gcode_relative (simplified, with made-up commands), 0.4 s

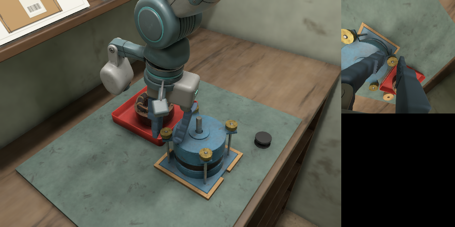R 575 -214 122, 14 -2 -99, 99 -7 14, 31. Camera 412 180 545, 25 -71 -66, -96 -28 -6

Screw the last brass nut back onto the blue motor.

G91 G1 X-5.6 Y10.3 Z0.3 A0.0 B0.1 C48.2 S31.2
